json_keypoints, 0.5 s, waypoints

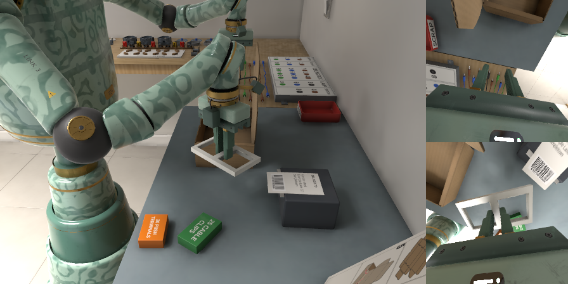R 462 -168 128, 2 -1 -100, 74 -67 2, 15. L 466 305 173, 0 0 -100, -100 -1 0, 36. Base. Camera 506 -801 518, -9 86 -50, 100 10 -2
{"right": {"points": [460.1, -167.3, 247.5, 449.1, -156.5, 127.2, 475.2, -180.2, 127.8]}, "left": {"points": [466.5, 304.9, 292.7, 438.1, 304.9, 172.8, 494.2, 305.2, 172.6]}, "base": [0.0, 0.0, 0.000]}

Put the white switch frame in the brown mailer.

{"right": {"points": [455.9, -14.9, 240.6, 452.6, -0.5, 120.6, 461.2, -29.6, 120.7]}, "left": {"points": [466.6, 305.0, 292.6, 438.2, 305.0, 172.7, 494.3, 305.3, 172.5]}, "base": [0.0, 0.1, 0.000]}
